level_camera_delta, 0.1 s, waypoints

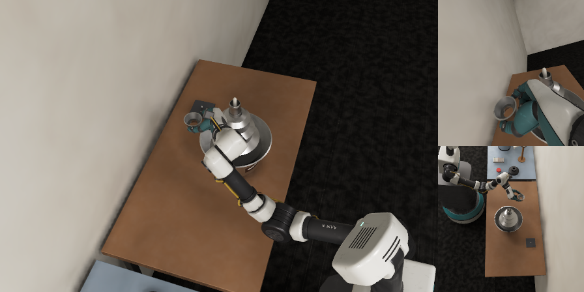R -119 1076 924, -77 54 35, 42 0 91, 31, tips 16 14 124, 16 74 125, 6 45 63, -10 43 56, -22 42 51. Base. Camera 1397, -3 79 61, 100 4 0

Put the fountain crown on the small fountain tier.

R564445539500499499485t502523496i502478495m500499501r500500500l500500500 B500500500
